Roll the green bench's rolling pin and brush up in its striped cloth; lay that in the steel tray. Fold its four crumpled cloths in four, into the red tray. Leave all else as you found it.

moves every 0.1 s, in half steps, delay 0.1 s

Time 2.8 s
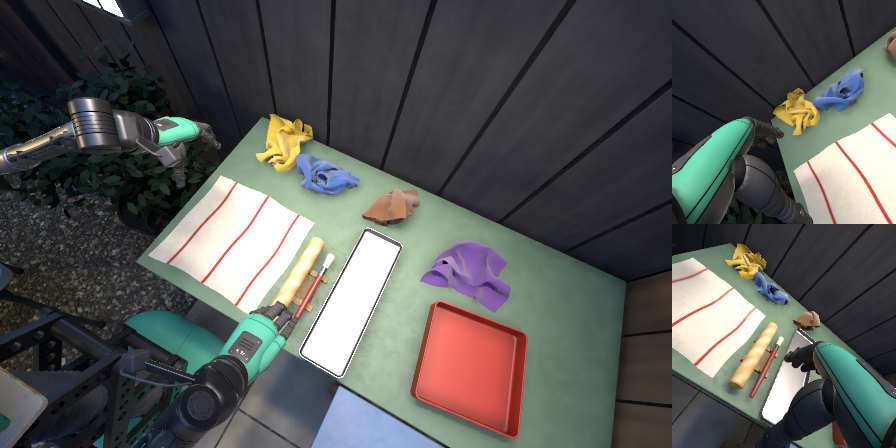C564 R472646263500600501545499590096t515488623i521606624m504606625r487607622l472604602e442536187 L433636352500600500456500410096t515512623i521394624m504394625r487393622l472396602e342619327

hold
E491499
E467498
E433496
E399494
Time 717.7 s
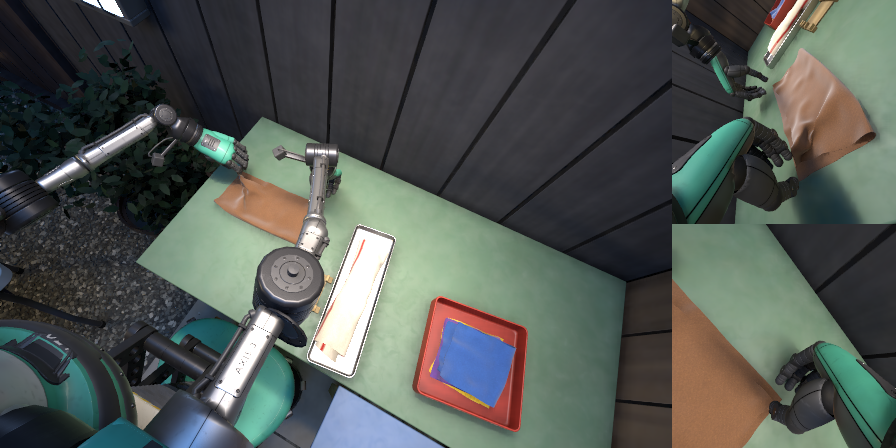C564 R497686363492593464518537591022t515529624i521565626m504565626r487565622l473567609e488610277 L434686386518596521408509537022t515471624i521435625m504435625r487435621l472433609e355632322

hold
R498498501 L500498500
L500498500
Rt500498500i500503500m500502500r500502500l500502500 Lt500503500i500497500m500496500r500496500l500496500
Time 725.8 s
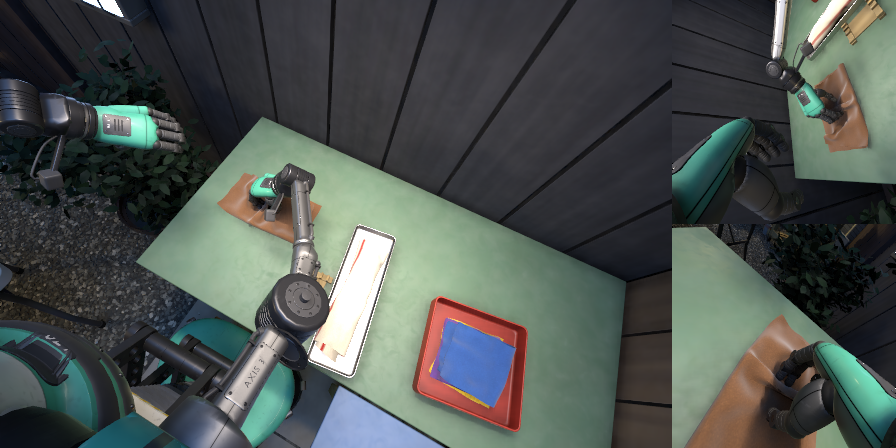C564 R461695358500600500410500543034t515521624i524570625m506569625r490540566l478539559e489622271 L413631359498587550400499498052t515486624i521420625m504420625r487419621l473417609e314615315

Rt501509499i500496500r500500497
Ri500497500m500498500r500500497l501500498
Rt500501500r500500497l500500498
Rt499499500r500500497l500500498
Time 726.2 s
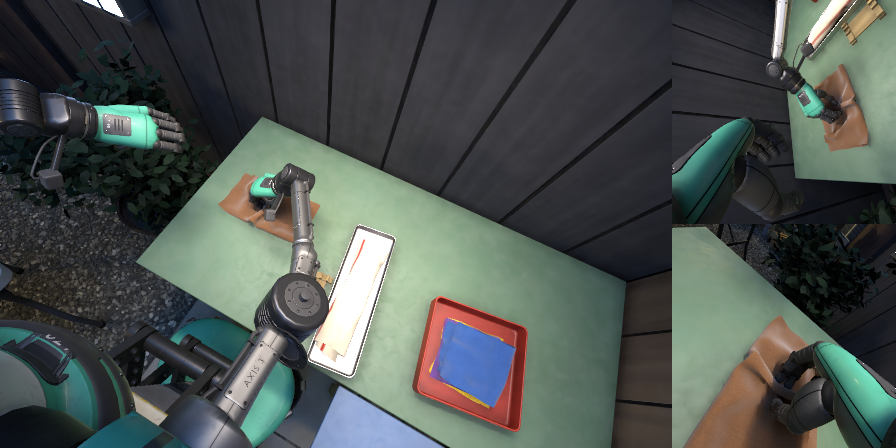C564 R460695358500600500410500543018t516532623i524565625m506565624r490540562l479540556e489622271 L413631359498587550400499498052t515486624i521420625m504420625r487419621l473417609e314615315

Rt499498501r500501498l500501498
Rt500500501i500498500m500499500l500501499
Rt500504499i499496500m500497500r500501499l500501499
R502508496t500505499i499496500m500496500r500501498l500501498
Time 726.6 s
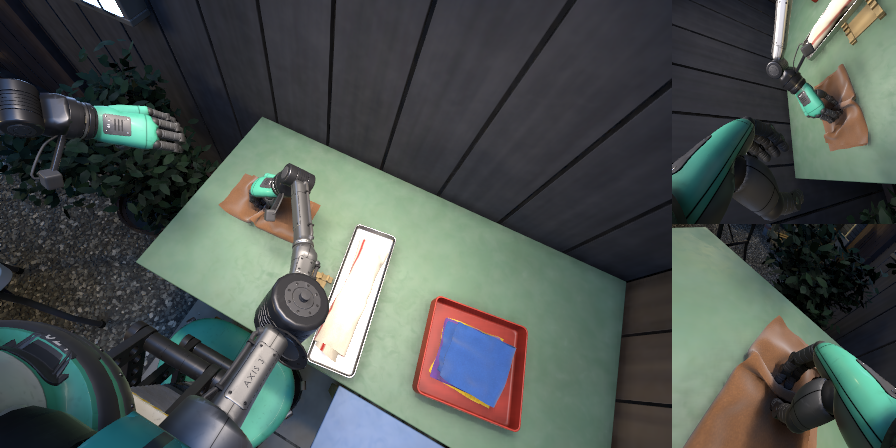C564 R460695358500600501410500543017t515532623i524564625m506564624r490541559l479541554e489622271 L413631359498587550400499498052t515486624i521420625m504420625r487419621l473417609e314615315

Rt500505498i500496499m500496499
R503508498t500505499r499501498
R503508498i500497499m500497499
Ri500498500
Rr500501499l500500499
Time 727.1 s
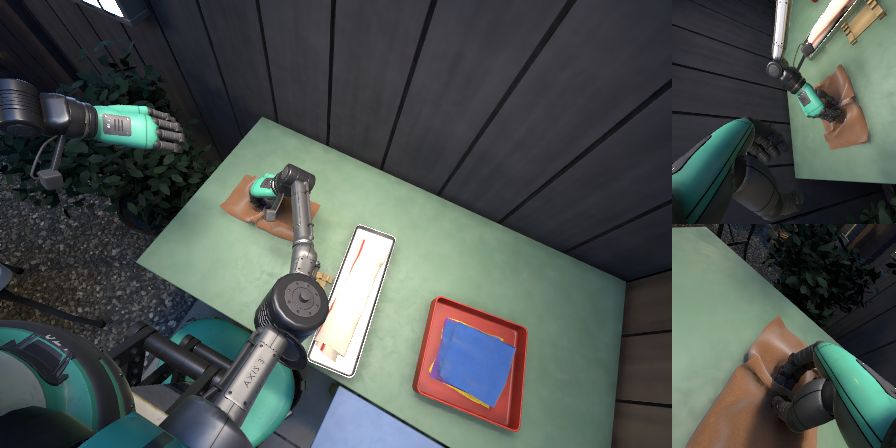C564 R460695358500600501410500543011t515535623i523561624m506561624r490542557l478541552e489622271 L413631359498587550400499498052t515486624i521420625m504420625r487419621l473417609e314615315

Ri500497500
hold
Rt501505499
Rm500497500
hold
Ri499497499m500496499
Rt501506499
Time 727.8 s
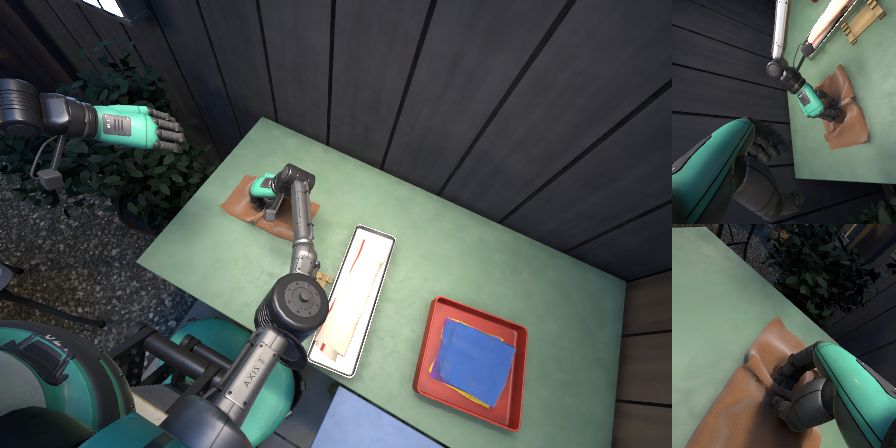C564 R460695358500600501410500543010t515535623i523559624m507560624r490543556l478541551e489622271 L413631359498587550400499498052t515486624i521420625m504420625r487419621l473417609e314615315

hold
Ri500497500
hold
Rt501506498i500496499m499496499
Rt501507498m499495499
Rt501508498i499496499
Rt501512496i499494498m500493497
R503506498t501513496
Ri499493498
Ri499495499
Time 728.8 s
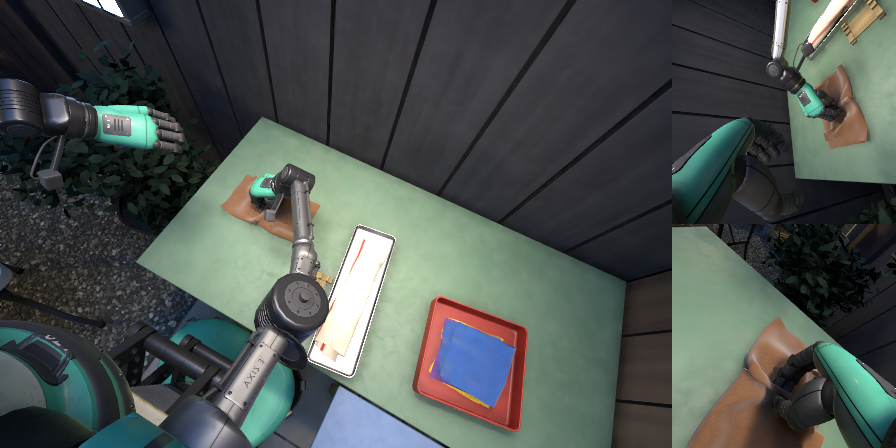C564 R461695358500600500410500543004t514538622i523557624m506557624r490543556l478541551e489622271 L413631359498587550400499498052t515486624i521420625m504420625r487419621l473417609e314615315

R501502497m500496499
Rt502507498i499496499
R502504499
R502504499t502508497i499495498m499495498
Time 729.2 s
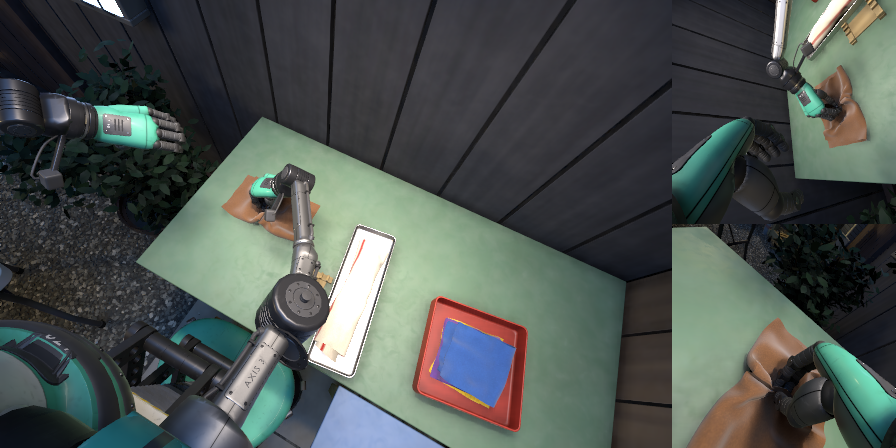C564 R461695358500600500410500543000t514541622i523556624m506556624r490543556l478541551e489622271 L413631359498587550400499498052t515486624i521420625m504420625r487419621l473417609e314615315

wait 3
Ri499495499
R500500500
R502498499
R502498499
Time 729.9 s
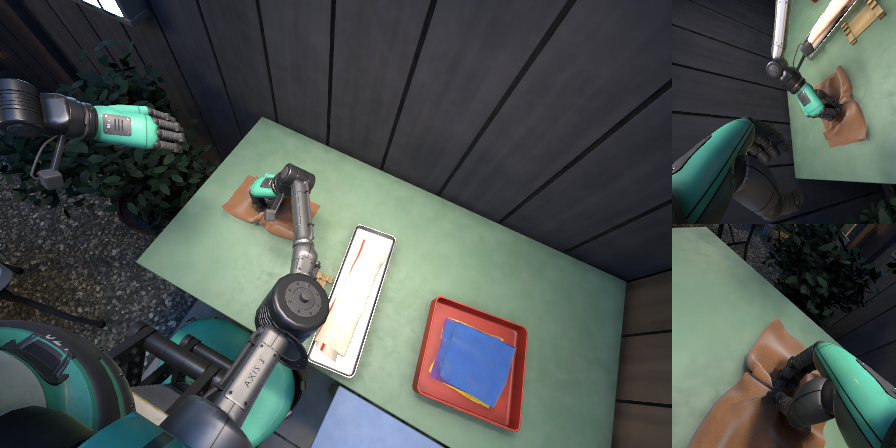C564 R461695358500600500410500543000t514541622i523555624m506556624r490543556l478541551e489622271 L413631359498587550400499498052t515486624i521420625m504420625r487419621l473417609e314615315

R502494499t502509497m500495498
R499488498
R502482499
R502482499i500494498
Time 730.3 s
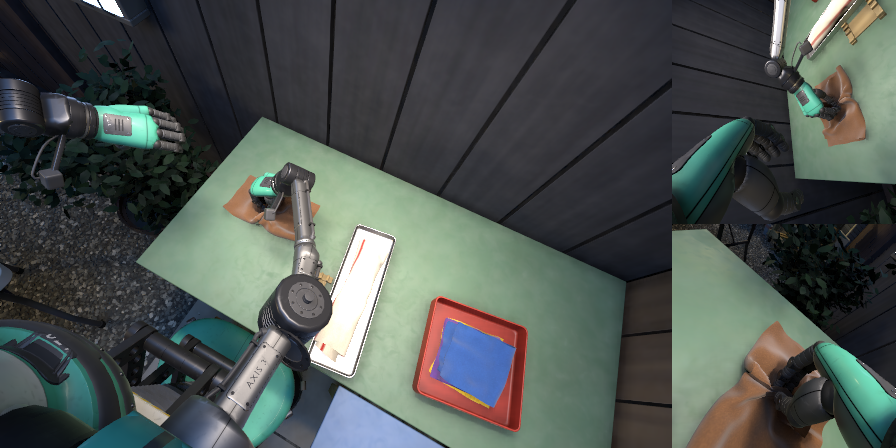C564 R461694358500600500410500543000t514541622i523555625m506555624r490543556l478541551e490622271 L413631359498587550400499498052t515486624i521420625m504420625r487419621l473417609e314615315

R500480500
R500482500498500501500
R500484500
R500486500
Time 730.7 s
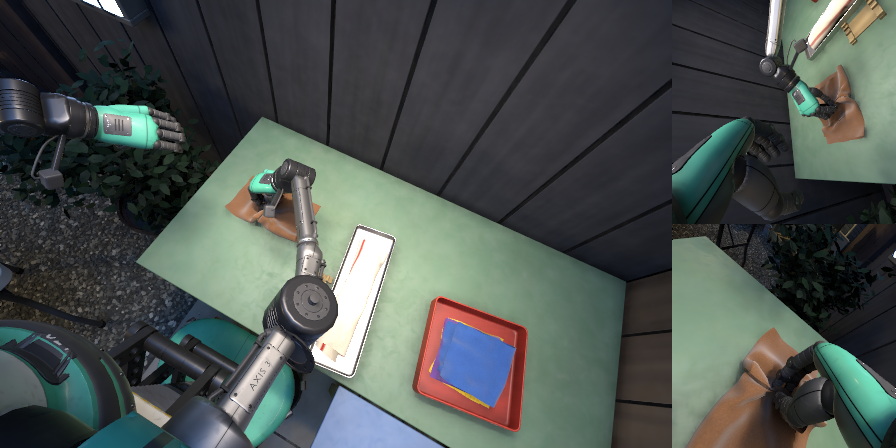C564 R461690358500600500410500543000t515541622i524555625m506554623r490543556l478541551e492621270 L413631359498587550400499498052t515486624i521420625m504420625r487419621l473417609e314615315

R500488500m500495499
hold
Rt502510497
Ri498494498m500495498
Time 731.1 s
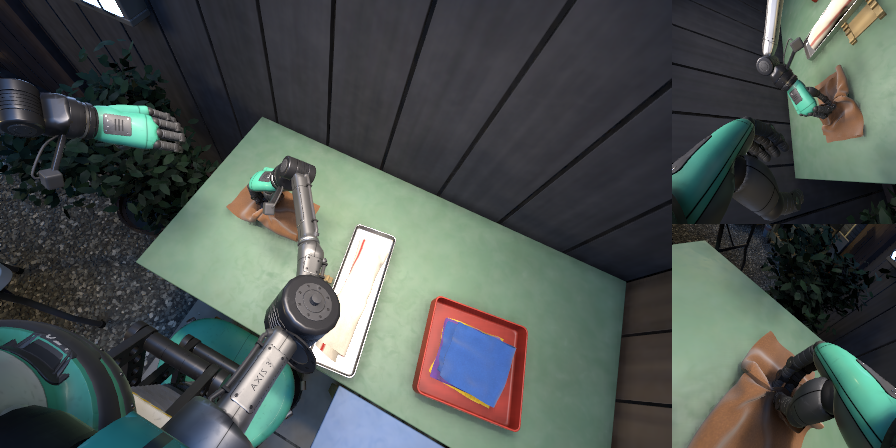C564 R461688358500600499410500543000t515541623i524555625m506554624r490543556l478541551e493620270 L413631359498587550400499498052t515486624i521420625m504420625r487419621l473417609e314615315

hold
Rt502511496
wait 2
R500496500
R500492500
R502488499
R502488499
R502484499
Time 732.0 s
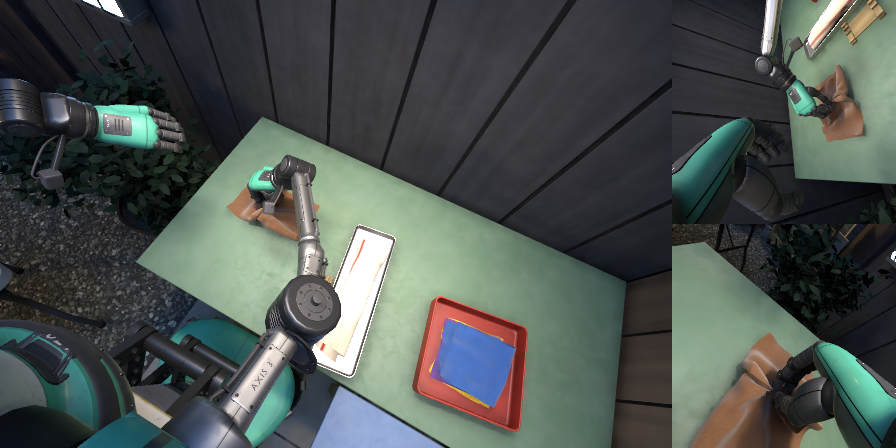C564 R461687358500600499410500543000t515541623i523555625m506554624r490543556l478541551e493620270 L413631359498587550400499498052t515486624i521420625m504420625r487419621l473417609e314615315

R501482497
R502484499
R502486499
R502488499
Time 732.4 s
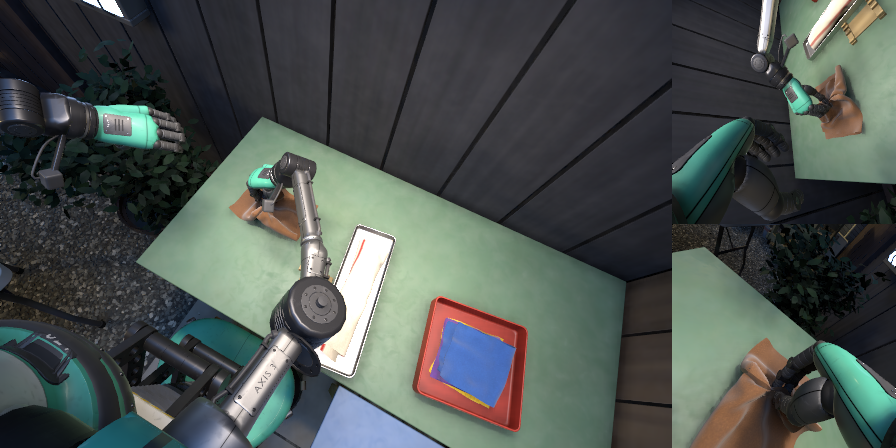C564 R461684357500600500410500543000t515541623i523555625m506554624r490543556l478541551e495619269 L413631359498587550400499498052t515486624i521420625m504420625r487419621l473417609e314615315

R500492500
R500496500
hold
hold
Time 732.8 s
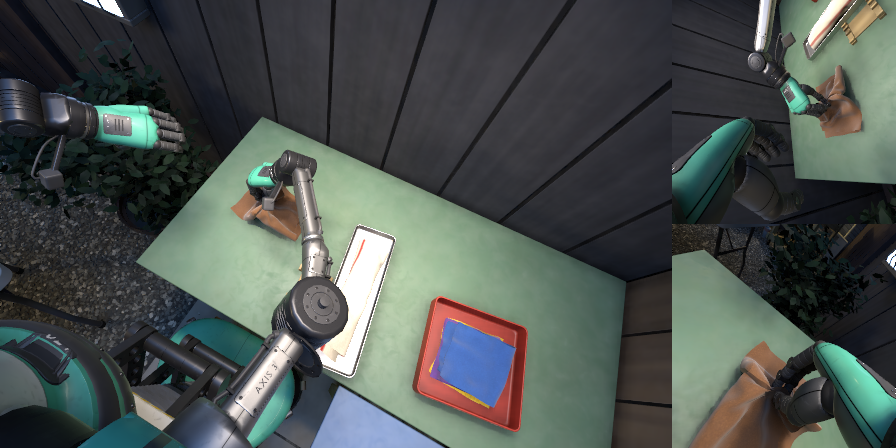C564 R461682357500600499410500543000t515541623i523555625m506554624r490543556l478541551e496619269 L413631359498587550400499498052t515486624i521420625m504420625r487419621l473417609e314615315

hold
R500492500502502499500
R499484498
R501476497
R501470497
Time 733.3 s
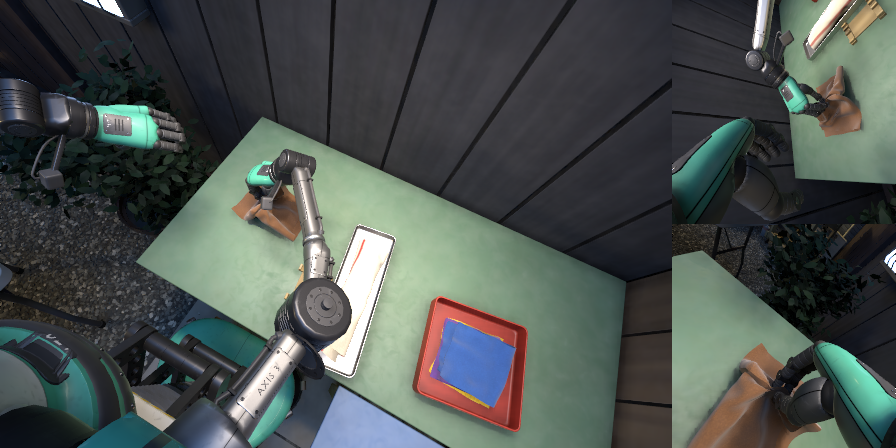C564 R461680357500600500410500544000t515541623i523555625m506554624r490543556l478541551e497618268 L413631359498587550400499498052t515486624i521420625m504420625r487419621l473417609e314615315

R501462497
R501456497e518480498
R501454497e518478498
R499454496e517480496
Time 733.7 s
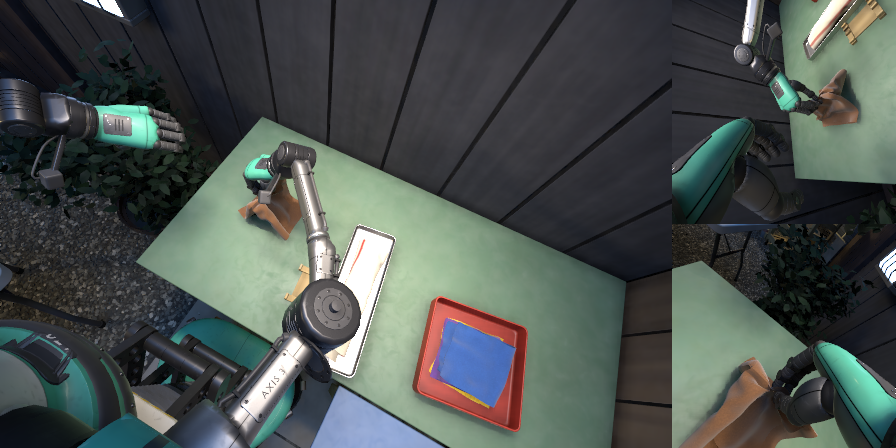C564 R462672357500600500410500544000t515541623i523555625m506554624r490543556l478541551e500616268 L413631359498587550400499498052t515486624i521420625m504420625r487419621l473417609e314615315

R501454494e515482494
R501454494
R500454493
R500456490500502500500
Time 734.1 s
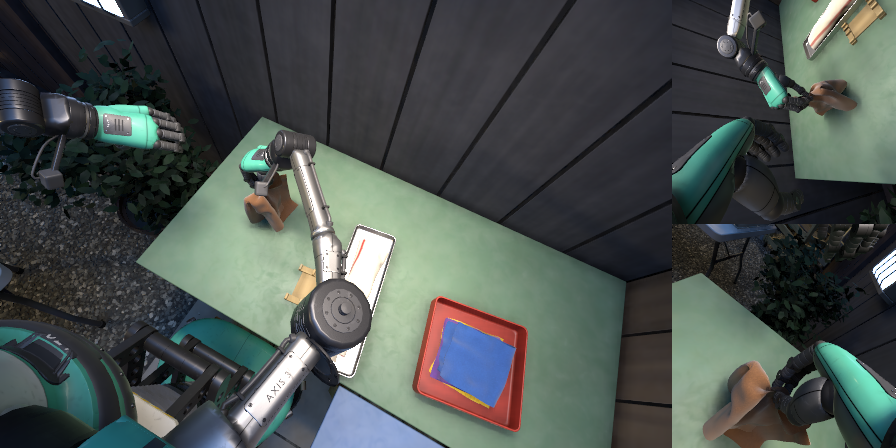C564 R461663356500600500410500544000t515541623i523555625m506554624r490543556l478541551e503612267 L413631359498587550400499498052t515486624i521420625m504420625r487419621l473417609e314615315

R499456488
R499456488
R500458490
R499466488
